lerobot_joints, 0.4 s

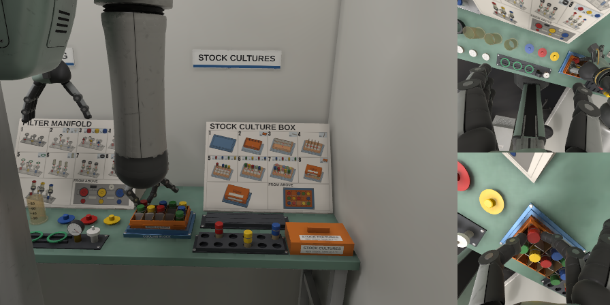R joints 0 -1 -3 92 -7 -93 67, 462 -197 70, -1 2 -100, 53 -85 -2, 21, tips 0 -20 145, 23 103 129, 0 19 147, -23 102 130. L joints 100 12 -106 99 -75 7 -94, 485 14 334, 0 0 -100, 0 -100 0, 126, tips 0 76 145, 23 -74 147, 0 -74 147, -23 -74 147. Torso joints 931. Base. Camera -487 -269 529, 93 -18 -32, -19 -98 1
{"right_j1.pos": 0.2, "right_j2.pos": -1.3, "right_j3.pos": -2.6, "right_j4.pos": 92.5, "right_j5.pos": -6.9, "right_j6.pos": -93.0, "right_j7.pos": 67.4, "right_grip.pos": 17, "right_thumb_x.pos": 0.0, "right_thumb_y.pos": -20.3, "right_thumb_z.pos": 145.2, "right_index_x.pos": 23.0, "right_index_y.pos": 102.6, "right_index_z.pos": 129.1, "right_middle_x.pos": 0.0, "right_middle_y.pos": 18.7, "right_middle_z.pos": 147.0, "right_ring_x.pos": -23.0, "right_ring_y.pos": 102.3, "right_ring_z.pos": 129.5, "left_j1.pos": 99.5, "left_j2.pos": 12.3, "left_j3.pos": -106.0, "left_j4.pos": 98.6, "left_j5.pos": -74.9, "left_j6.pos": 7.1, "left_j7.pos": -94.1, "left_grip.pos": 100, "left_thumb_x.pos": 0.0, "left_thumb_y.pos": 75.8, "left_thumb_z.pos": 144.9, "left_index_x.pos": 23.0, "left_index_y.pos": -74.1, "left_index_z.pos": 146.5, "left_middle_x.pos": 0.0, "left_middle_y.pos": -74.1, "left_middle_z.pos": 146.5, "left_ring_x.pos": -23.0, "left_ring_y.pos": -74.1, "left_ring_z.pos": 146.5, "t1.pos": 930.9, "forward.pos": 0.0, "left.pos": 0.0, "turn_left.pos": 0.0}

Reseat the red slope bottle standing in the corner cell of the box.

{"right_j1.pos": 0.0, "right_j2.pos": -1.3, "right_j3.pos": -2.6, "right_j4.pos": 93.2, "right_j5.pos": -6.8, "right_j6.pos": -93.6, "right_j7.pos": 67.5, "right_grip.pos": 3, "right_thumb_x.pos": 0.0, "right_thumb_y.pos": -12.7, "right_thumb_z.pos": 142.7, "right_index_x.pos": 23.0, "right_index_y.pos": 98.6, "right_index_z.pos": 133.1, "right_middle_x.pos": 0.0, "right_middle_y.pos": 7.9, "right_middle_z.pos": 142.7, "right_ring_x.pos": -23.0, "right_ring_y.pos": 100.3, "right_ring_z.pos": 131.5, "left_j1.pos": 99.5, "left_j2.pos": 12.3, "left_j3.pos": -106.0, "left_j4.pos": 98.6, "left_j5.pos": -74.9, "left_j6.pos": 7.1, "left_j7.pos": -94.1, "left_grip.pos": 100, "left_thumb_x.pos": 0.0, "left_thumb_y.pos": 75.8, "left_thumb_z.pos": 144.8, "left_index_x.pos": 23.0, "left_index_y.pos": -74.1, "left_index_z.pos": 146.5, "left_middle_x.pos": 0.0, "left_middle_y.pos": -74.1, "left_middle_z.pos": 146.5, "left_ring_x.pos": -23.0, "left_ring_y.pos": -74.1, "left_ring_z.pos": 146.5, "t1.pos": 930.9, "forward.pos": 0.0, "left.pos": 0.0, "turn_left.pos": 0.0}
